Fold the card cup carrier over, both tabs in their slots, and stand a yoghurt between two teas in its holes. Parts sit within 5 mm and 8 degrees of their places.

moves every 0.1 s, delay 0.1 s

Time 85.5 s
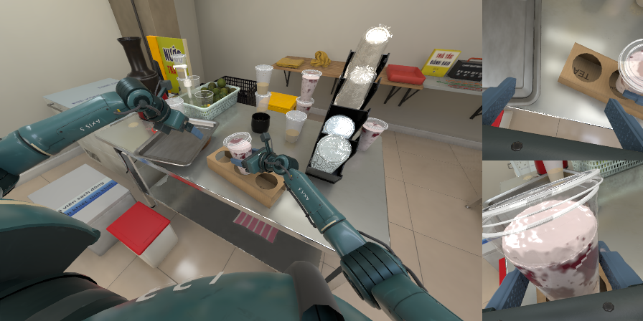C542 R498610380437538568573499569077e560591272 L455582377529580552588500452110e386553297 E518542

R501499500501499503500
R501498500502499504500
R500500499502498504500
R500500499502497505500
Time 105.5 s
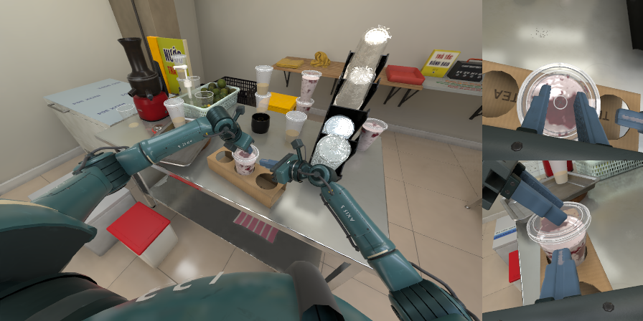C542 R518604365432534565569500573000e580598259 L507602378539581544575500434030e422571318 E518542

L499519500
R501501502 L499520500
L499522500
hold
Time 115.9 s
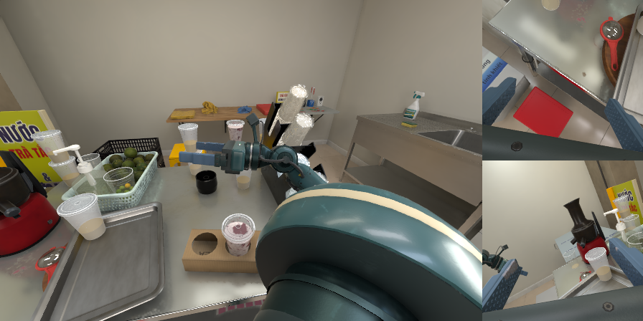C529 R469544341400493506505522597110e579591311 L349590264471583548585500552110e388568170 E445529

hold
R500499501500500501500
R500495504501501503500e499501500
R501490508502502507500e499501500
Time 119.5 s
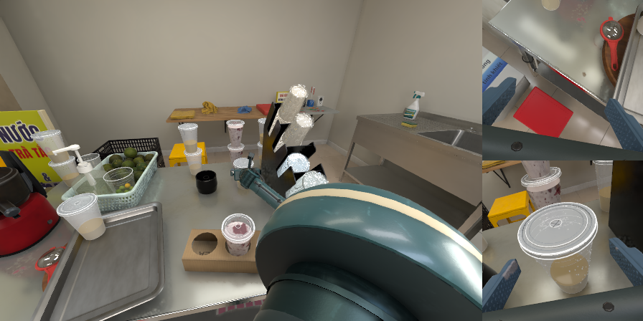C529 R504616436493538592600500507110e552600324 L349589264471583548585500552110e388567170 E445529

R499507519500500500497
R499504511
R499502504500500500497
R500501501500500500497
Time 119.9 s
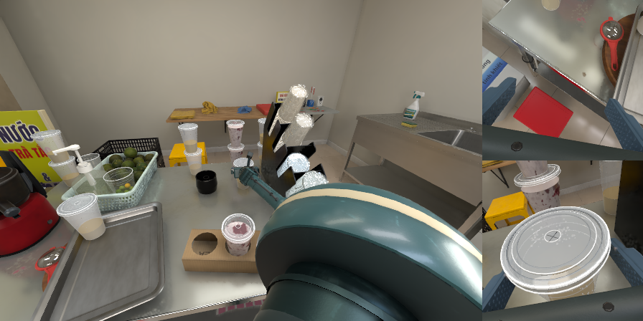C529 R503619445493538592600500507105e545598329 L349589264471583548585500552110e388567170 E445529

R500500501500500500497
R500499500500500500497
R500499500500500500497
R500500500500500500497
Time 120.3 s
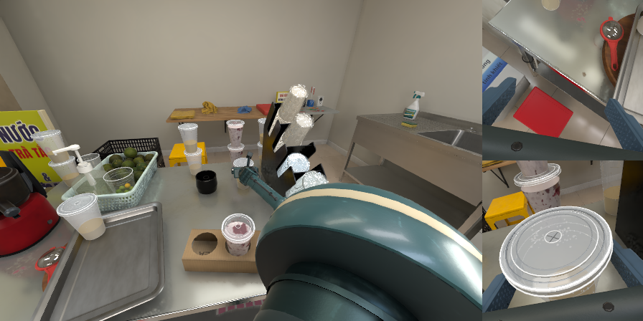C529 R503620445493538592600500507101e545598329 L349589264471583548585500552110e388567170 E445529

R500500500500500500497
R500500500500500500497
R500500500500500500497
R500500500500500500497
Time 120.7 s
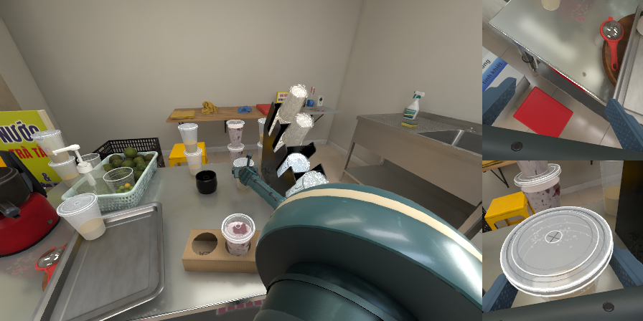C529 R503619445493538592600500507095e545598329 L349589264471583548585500552110e388567170 E445529

R500500500500500500497
R500500500500500500497
hold
R500500500500500500497
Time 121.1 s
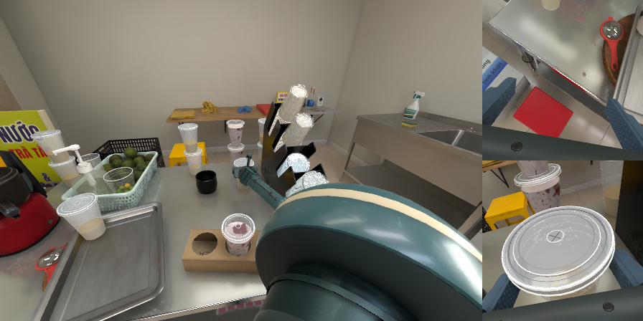C529 R503619445493538592600500507090e545598329 L349589264471583548585500552110e388567170 E445529

hold
R500500500500500500497
hold
R500500500500500500497
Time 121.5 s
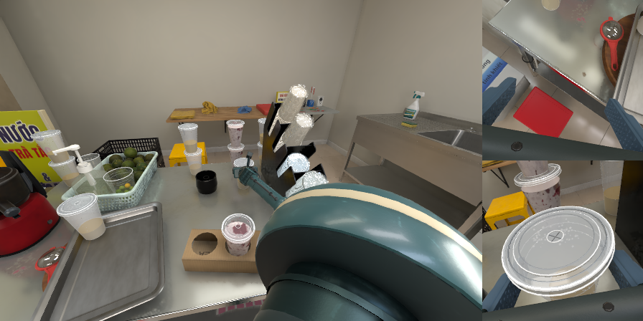C529 R503619445493538592600500507089e545598329 L349589264471583548585500552110e388567170 E445529

hold
hold
R500487500e502498500
R498475496500499500497e507496501
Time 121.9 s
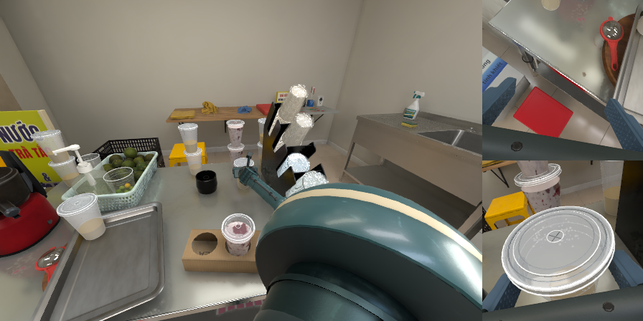C529 R503619445493538592600500507088e545598329 L349589264471583548585500552110e388567170 E445529

R493473483500497500500
R487479469500494500500
R482483458500491500500
R479484451500488500500e528503483
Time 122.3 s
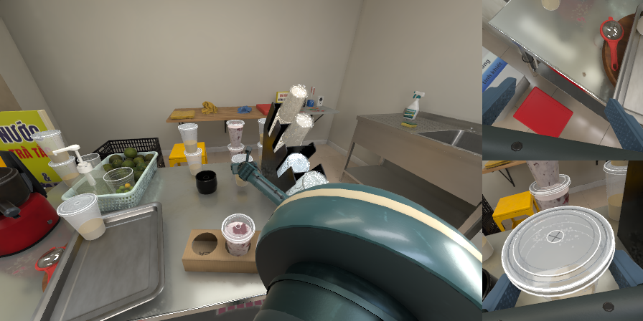C529 R500610437489538592599500512088e552597328 L349590264471583548585500552110e388568170 E445529

R478483448500487500500
R477480449500486501500
R477476451500484501500
R477473452500482500500e525485495
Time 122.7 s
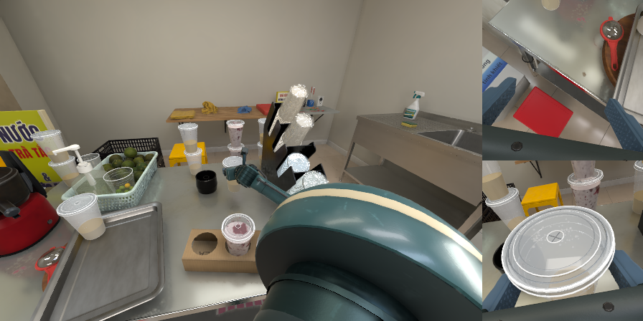C529 R491601415471538588595500531088e564596321 L349589264471583548585500552110e388567170 E445529

R477468454500481500500e523480499
R478464457500480500500e521475504
R478460461500479500500
R478457464500480501500
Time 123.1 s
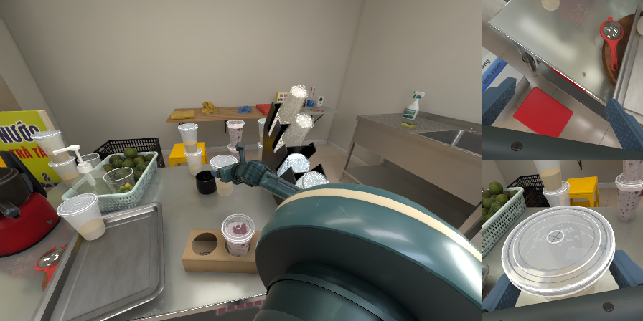C529 R481588395448538576583500556088e574588321 L349590264471583548585500552110e388568170 E445529

R478454466500481501500
R478453468501483501500
R478452469501485500500
R478452470500487500500
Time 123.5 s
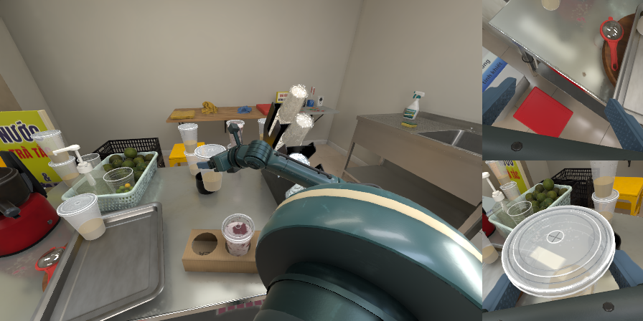C529 R471569379428538558563500577088e578574327 L349590264471583548585500552110e388568170 E445529

R478454471500489501500
R480458472500492501500
R484466477501495500500
R489477484501497500500
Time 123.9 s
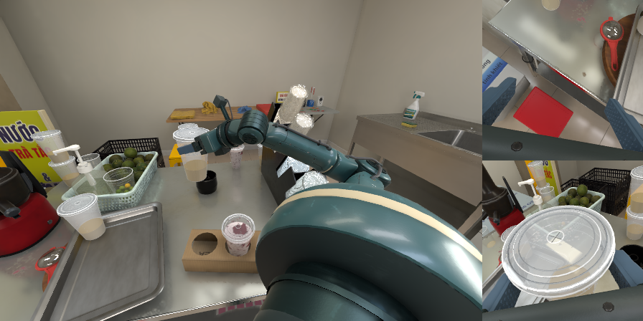C529 R461547365419538545548500587088e573555337 L349590264471583548585500552110e388568170 E445529

R494488492500498501500
hold
hold
hold
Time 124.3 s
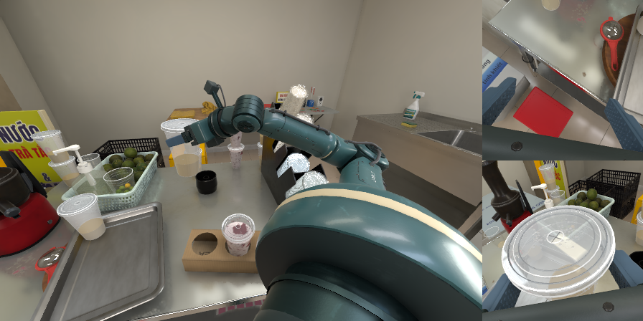C529 R459542361418538543546500589088e572552339 L349590264471583548585500552110e388568170 E445529

B500500499
B499501494
B498503484
B497505473
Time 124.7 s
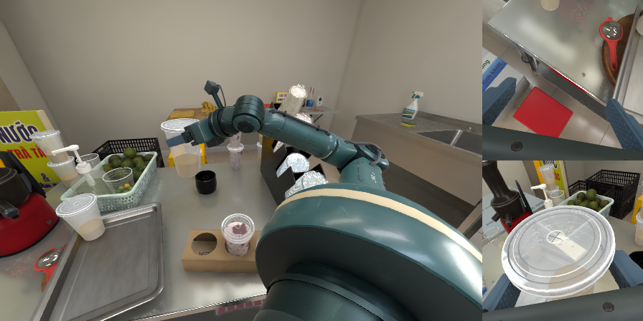C529 R459543362418537543546500589088e574552337 L349590264471583548585500552110e388568170 E445529

B496507462
B495509453
B494511444
B493512437
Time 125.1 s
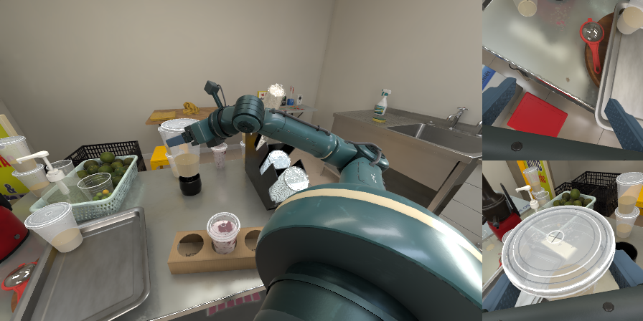C529 R459543362418537543546500589088e575552336 L349590264471583548585500552110e387568172 E445529

B493513431
B493514427
B493514425
B492514424
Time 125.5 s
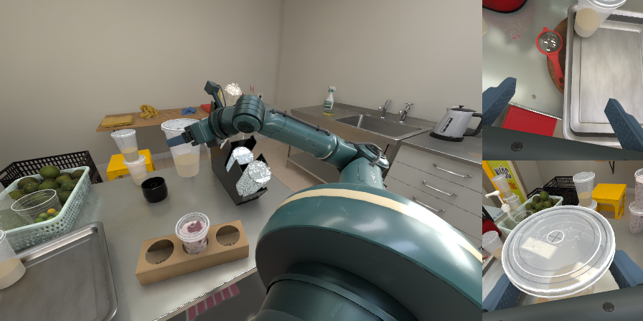C529 R459543362418537543546500589088e573553338 L349590264471583548585500552110e388568170 E445529

B492514424
B493514427
B493513432
B493512438
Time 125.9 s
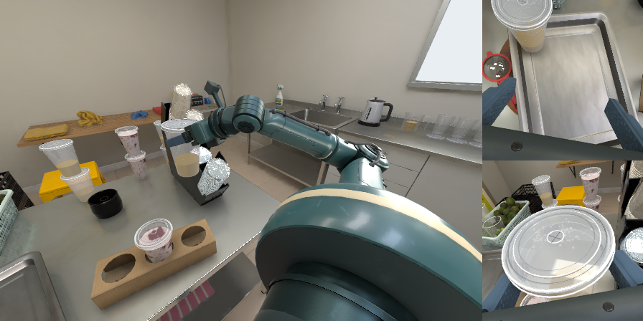C529 R459543362418537543546500589088e575553336 L349590264471583548585500552110e387568172 E445529

B494511445
B495509453
B496507463
B497505473
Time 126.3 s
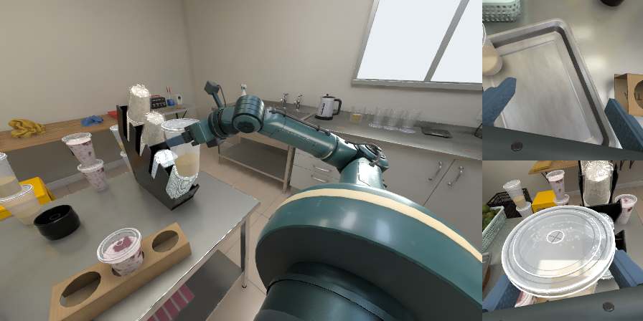C529 R459542362418537543546500589088e572553339 L349590264471583548585500552110e388568170 E445529

B499503484
hold
hold
hold
